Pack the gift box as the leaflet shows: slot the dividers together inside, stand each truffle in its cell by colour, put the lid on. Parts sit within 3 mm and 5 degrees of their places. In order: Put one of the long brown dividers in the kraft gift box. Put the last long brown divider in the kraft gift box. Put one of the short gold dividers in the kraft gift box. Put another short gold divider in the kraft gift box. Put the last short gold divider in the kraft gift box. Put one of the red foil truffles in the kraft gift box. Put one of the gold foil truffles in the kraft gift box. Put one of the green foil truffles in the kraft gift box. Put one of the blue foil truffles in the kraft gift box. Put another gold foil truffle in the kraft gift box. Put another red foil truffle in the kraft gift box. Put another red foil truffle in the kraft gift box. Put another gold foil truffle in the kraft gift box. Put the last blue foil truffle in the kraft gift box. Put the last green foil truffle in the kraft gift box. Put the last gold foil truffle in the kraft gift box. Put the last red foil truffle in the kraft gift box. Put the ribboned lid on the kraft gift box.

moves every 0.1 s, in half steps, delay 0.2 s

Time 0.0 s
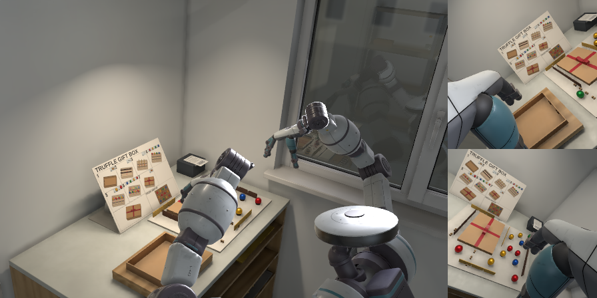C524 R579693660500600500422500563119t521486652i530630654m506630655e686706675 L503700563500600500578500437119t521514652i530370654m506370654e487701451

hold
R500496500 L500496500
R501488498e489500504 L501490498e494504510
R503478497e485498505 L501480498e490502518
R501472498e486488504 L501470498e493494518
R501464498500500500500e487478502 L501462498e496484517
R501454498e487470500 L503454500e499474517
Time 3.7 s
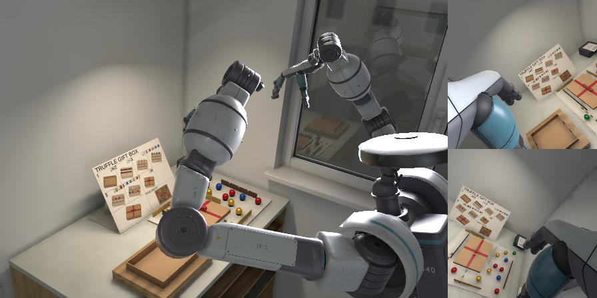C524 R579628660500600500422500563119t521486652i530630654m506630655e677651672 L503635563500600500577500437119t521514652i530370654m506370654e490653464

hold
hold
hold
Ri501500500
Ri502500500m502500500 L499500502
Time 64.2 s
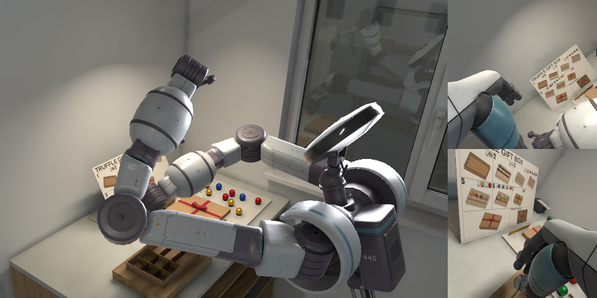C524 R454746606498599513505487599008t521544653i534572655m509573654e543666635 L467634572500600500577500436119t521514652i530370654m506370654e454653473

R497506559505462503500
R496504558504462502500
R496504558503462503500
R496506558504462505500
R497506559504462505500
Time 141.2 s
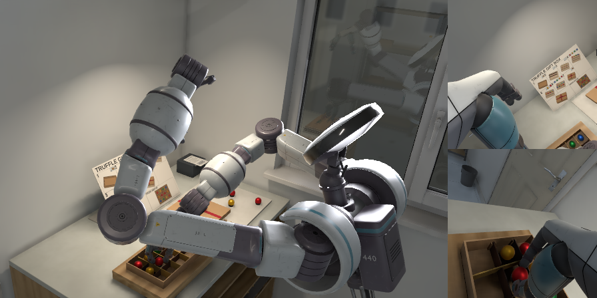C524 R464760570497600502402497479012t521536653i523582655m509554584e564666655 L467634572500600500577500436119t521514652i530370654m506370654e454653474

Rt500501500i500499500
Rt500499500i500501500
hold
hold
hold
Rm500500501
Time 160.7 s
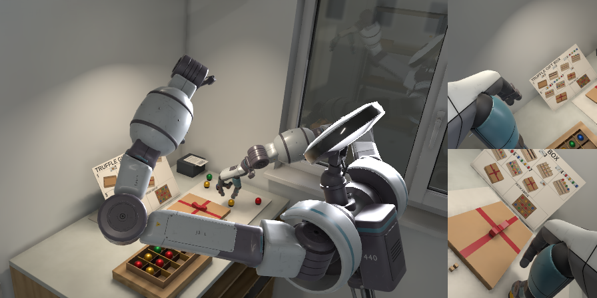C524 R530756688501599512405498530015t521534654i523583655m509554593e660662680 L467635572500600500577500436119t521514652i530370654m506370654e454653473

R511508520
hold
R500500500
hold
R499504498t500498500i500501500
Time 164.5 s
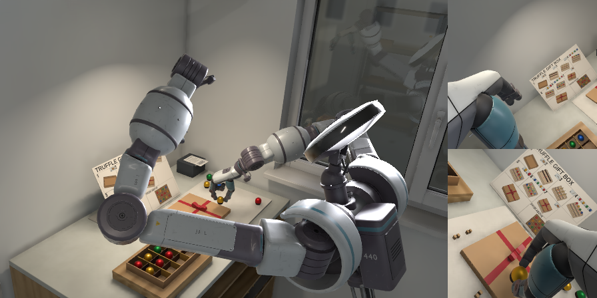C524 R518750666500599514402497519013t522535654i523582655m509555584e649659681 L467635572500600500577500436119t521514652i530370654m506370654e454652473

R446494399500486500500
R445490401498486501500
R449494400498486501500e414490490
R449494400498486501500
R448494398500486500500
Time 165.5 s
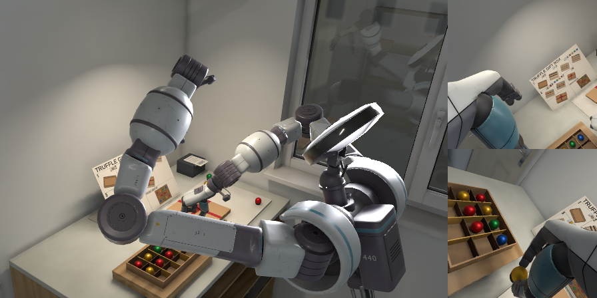C524 R490747614497599514400498495013t522535654i523582655m509555584e603655675 L467634572500600500577500436119t521514652i530370654m506370654e454653474

R467518437
R479514458
R489508480
R498502494500498500500
hold
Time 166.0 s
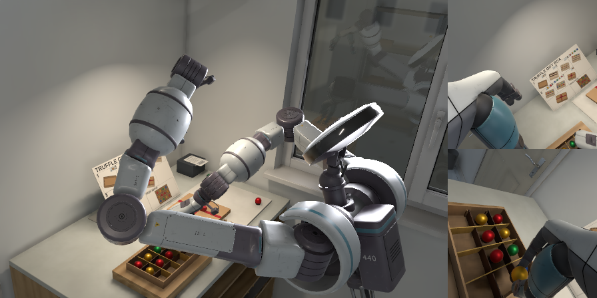C524 R479750594496599513401498490013t522535654i523582655m509555584e584658668 L467635572500600500577500436119t521514652i530370654m506370654e454653473

hold
R501514502
R500528503
R500534503
R500530503500500503500
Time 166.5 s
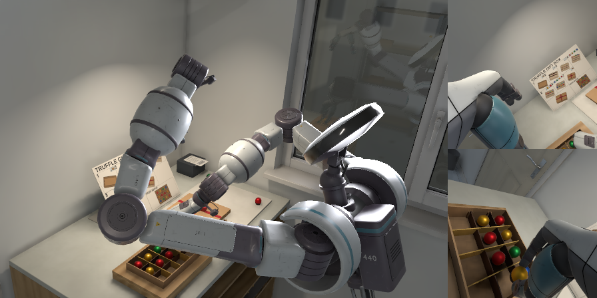C524 R479751594496599513401498489013t522535654i523582655m509555584e583659668 L467634572500600500577500436119t521514652i530370654m506370654e454653473

R500524500e497514500
R502522499
hold
R500506500
hold
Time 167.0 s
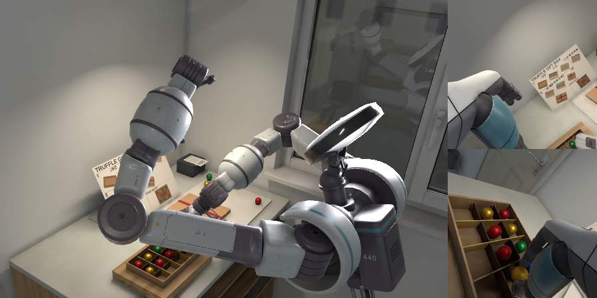C524 R479758594495599513401496489013t522535654i523582655m509555584e582664668 L467634572500600500577500436119t521514652i530370654m506370654e454653473

hold
Rt500504499i500496499
Rt500501500i500499500
Rt500499500i500501500
hold
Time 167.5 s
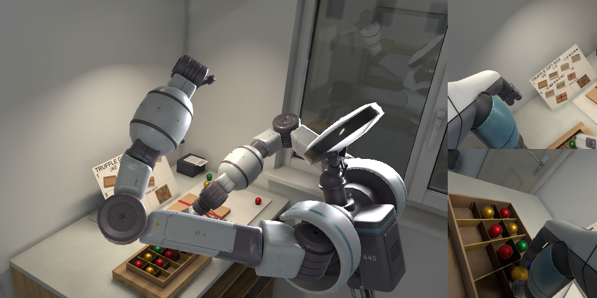C524 R479759594495599513401497489013t522535654i523582655m509555584e582664668 L467635572500600500577500436119t521514652i530370654m506370654e454653473

Rt500499500i500501500
Rt500499500i500501500
hold
Rt500498500
Ri500499500
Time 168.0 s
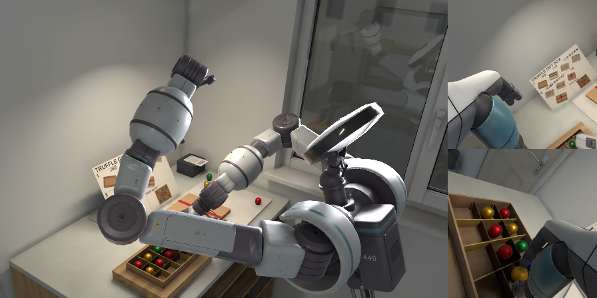C524 R479759594495599513401497489015t522534654i523584655m509555584e582664668 L467635572500600500577500436119t521514652i530370654m506370654e454653473

hold
hold
hold
hold
R501478502t501498500
R502454506500502500500
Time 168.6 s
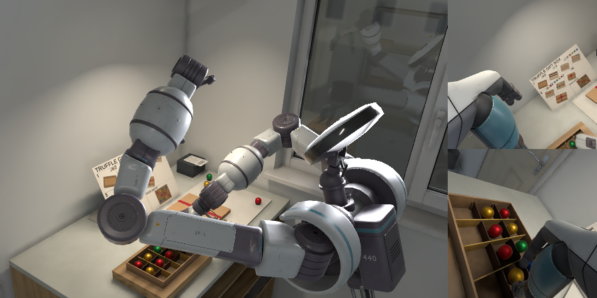C524 R479759594495599513401497489015t521533653i523583655m509555584e582664668 L467635572500600500577500436119t521514652i530370654m506370654e454653473

R507436528500506500500
R517440553499512498500t499500500m500500503
R523460585499520498500t499501500m500501504
R528488604499524498500m500502505e570490528
R531506614496526498500m500501504e575500529
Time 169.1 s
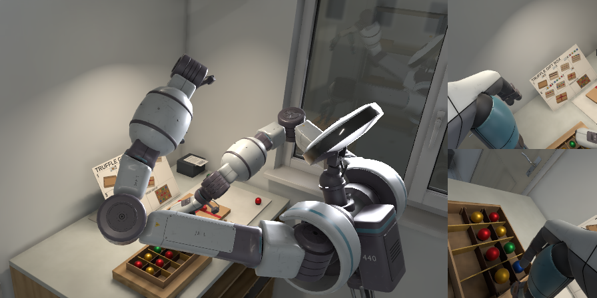C524 R481748599496599513400497494017t522532653i523583655m509555584e588657670 L467635572500600500577500436119t521514652i530370654m506370654e454653473

R530506615496526498500t500501500e577506528
R531504614499528498500m500500502e569506521
R531506611499528498500m500500502e568506520
R531506611497526500500e564502515
R533508613499526498500m499499501
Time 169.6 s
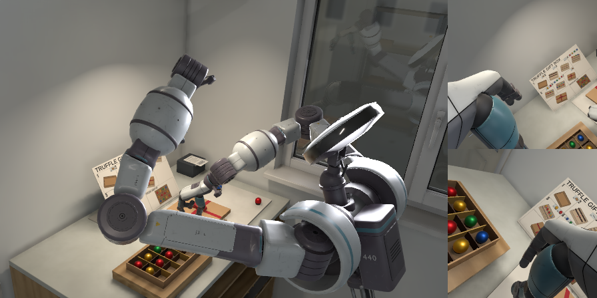C524 R489747628500599510401498517016t522533653i523583655m509556590e608657677 L467635572500600500577500436119t521514652i530370654m506370654e454653473

R531504614500526500500m499499501
R531506614499526498500m500499501
R530506612497526500500m500499501
R530504612499526498500e546504506
R531506611499528498500e539502504
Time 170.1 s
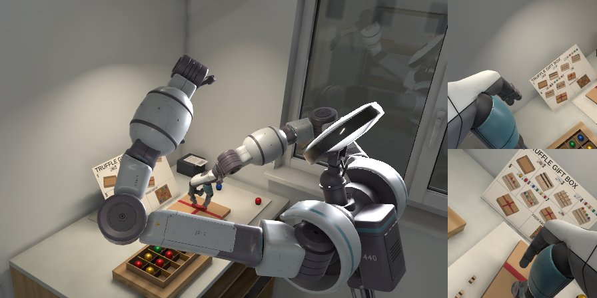C524 R498749657502600508408499540015t522533653i523583655m508555592e624659680 L467635572500600500577500436119t521514652i530370654m506370654e454653473

R530506612500528500500e533500502
R530504612500526500500
R531506614499526498500
R533508613497526500500
R531506614497526500500
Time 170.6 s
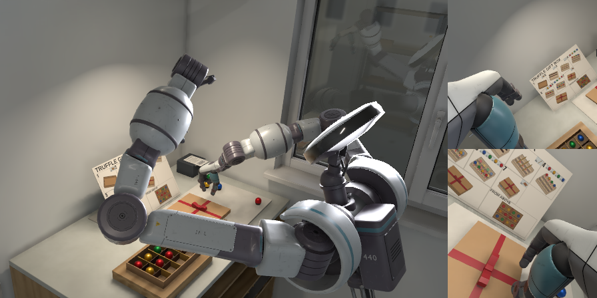C524 R506750686504600505420500561015t522533653i523583655m508554593e634660681 L467634572500600500577500436119t521514652i530370654m506370654e454653473

R533508613500526500500e511504501
R530510610500524500500e506502501
R528518604500518500500e498510501
R525524593500512500500
R520530569502506499500
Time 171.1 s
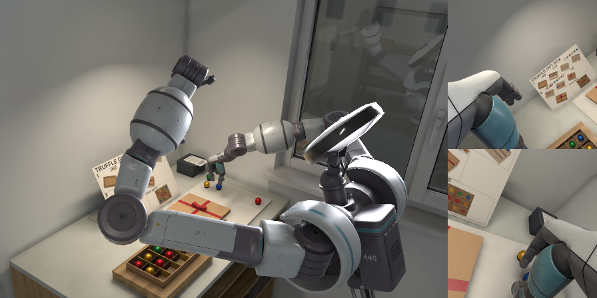C524 R515753715505600501436503577015t522533653i523583655m508554593e638662682 L467635572500600500577500436119t521514652i530370654m506370654e454653473

R513524544
R504512520
R502502506
hold
hold
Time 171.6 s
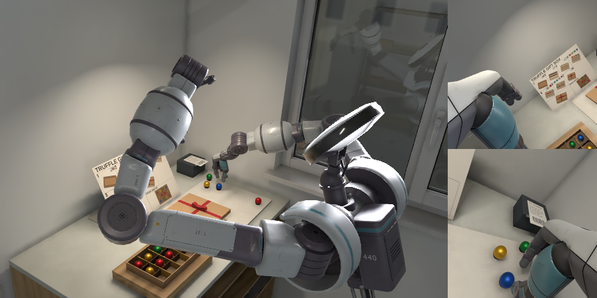C524 R520758732506600500441504581015t522533653i523583655m508554593e638666682 L467635572500600500577500436119t521514652i530370654m506370654e454653473

R495512494501502502500t500499500i500501500
R491526489t500496500i499504500
R491536489
R495534494
R499530498
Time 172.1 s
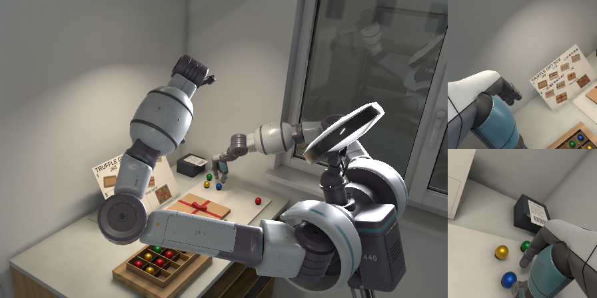C524 R519760730505600501442502581017t521532653i523584655m508554593e637667682 L467634572500600500577500436119t521514652i530370654m506370654e454653473

R500524500t500499500
R502516499
hold
hold
hold
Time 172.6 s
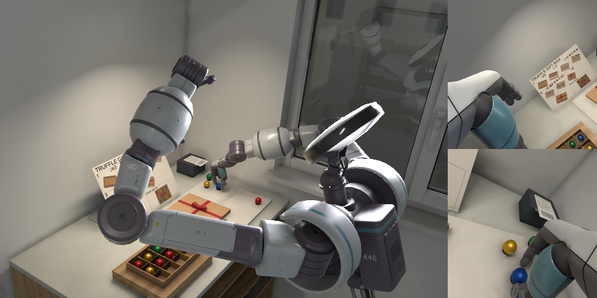C524 R518767730505600501442503581021t521529653i522586655m508554593e635670682 L467634572500600500577500436119t521514652i530370654m506370654e454653473

Rt500505500i500495500
Rt500506500i501493500
Rt500506500i501493500
Rt500505500i501493500
Rt500502499i500496499
Rt500504498i500494498m500500497
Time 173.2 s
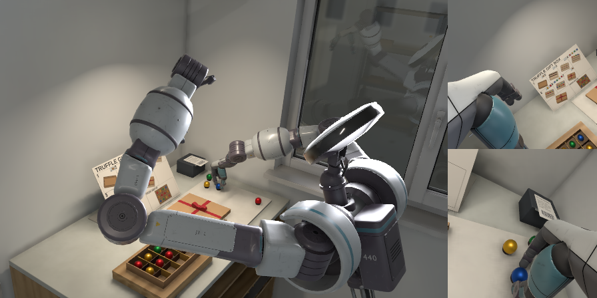C524 R518767730505600501442502581014t521534654i523581656m508554593e635670682 L467635572500600500577500436119t521514652i530370654m506370654e454653473

Ri501495498m500499496
Rt501508499i501494499
R500488500m500500496
R500468500t501507499m500500496
R496442493e512468498
R493426475i501493498m500500497
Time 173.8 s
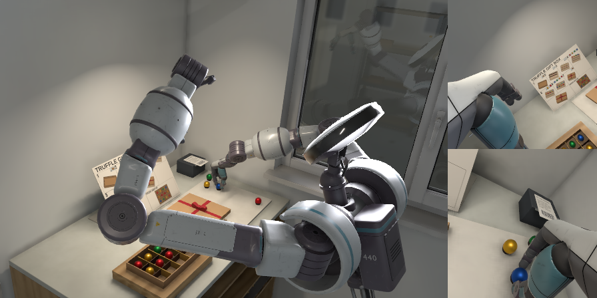C524 R518767730505600501442502581013t521534653i523580655m508554588e635670682 L467635572500600500577500436119t521514652i530370654m506370654e454653473

R485430447500504500500
R480456418500506500500
R473480398500508500500
R470492390499508498500e470488498
R469496389499508498500e459486497
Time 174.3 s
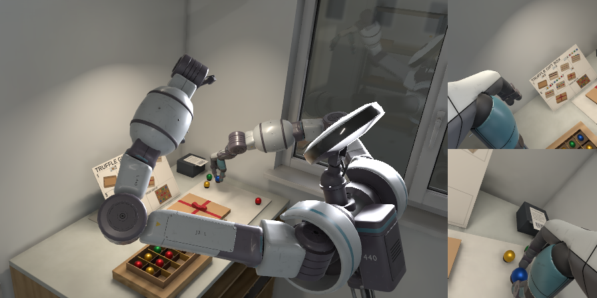C524 R516752720504600501443502582013t521534653i523580655m508554584e638663682 L467634572500600500577500436119t521514652i530370654m506370654e454653473

R471498389499508498500e455486495
R469494389499506498500
R471496389499506498500
R473502388499508498500
R470498390499508498500
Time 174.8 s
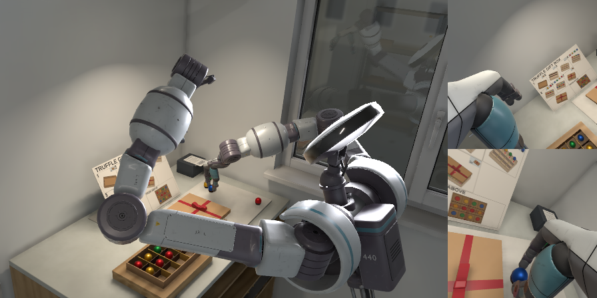C524 R507750691504600501449501586013t521534653i523580655m508554584e628660681 L467634572500600500577500436119t521514652i530370654m506370654e454652473

R470496390499508498500e426490485
R470496390500508497500e425488484
R471494389502508499500e421488479
R471494389500508500500
R471496389499508498500
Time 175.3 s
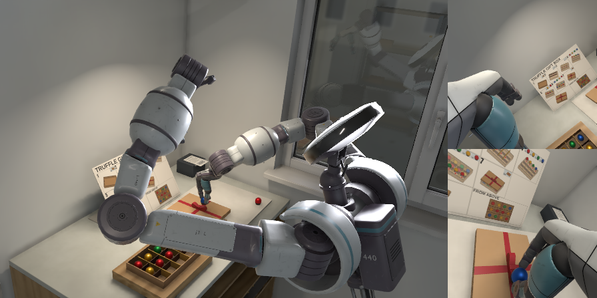C524 R500749663505600500456502590013t521534653i523580655m508554584e612658678 L467635572500600500577500436119t521514652i530370654m506370654e454653473

R471500389499508498500
R470496390499506498500
R470496390499506498500e412498458
R470496390500508500500e410496452
R471496389500508500500
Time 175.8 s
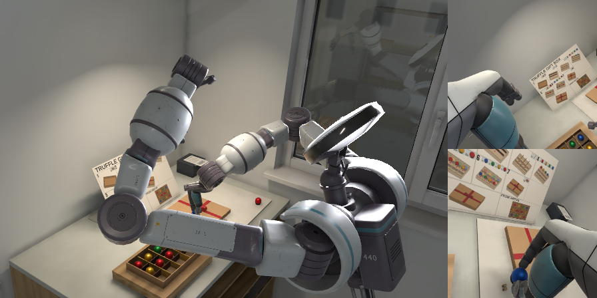C524 R492748634505600500462502593013t521534653i523580655m508554584e590658671 L467635572500600500577500436119t521514652i530370654m506370654e454653473

R471498389500508497500
R470496390500508497500
R470494390500508500500
R471496389500508500500
R471496389500506500500
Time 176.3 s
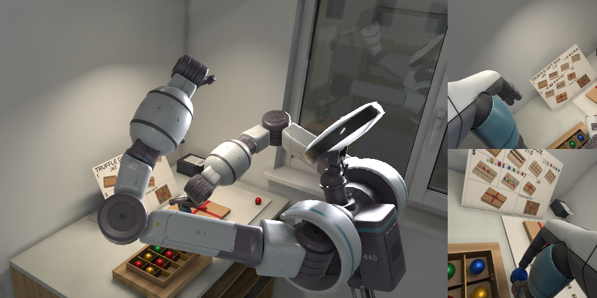C524 R484747605505600500469502595013t521534653i523580655m508554584e567659657 L467635572500600500577500436119t521514652i530370654m506370654e454653473

R473496391500506500500
R473496391500508500500
R471500389499508498500e429496410
R471506395500506500500t502507499m500501499e436516415
R473512401500504500500e449562431
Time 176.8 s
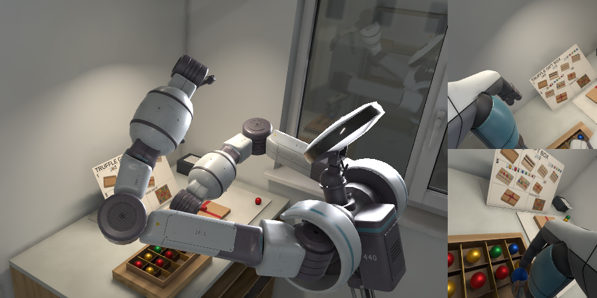C524 R477746576505600500476502597013t521534653i523580655m508554584e546662638 L467634572500600500577500436119t521514652i530370654m506370654e454653473

R480518418e462572444
R484518446
R492512471
R499508486
hold
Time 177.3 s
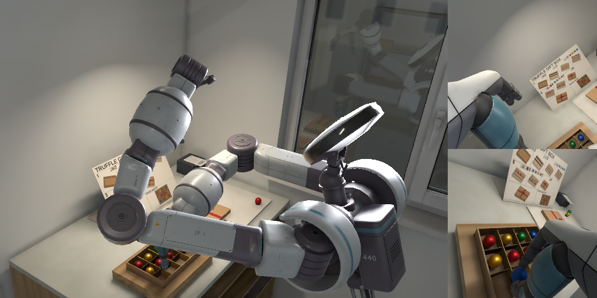C524 R470749554506600499479502598013t522534654i523580655m509555583e533672620 L467634572500600500577500436119t521514652i530370654m506370654e454653473

hold
hold
R497514503500500503500e504530507
R495526504e506554508
R495534504498500501500e504552505
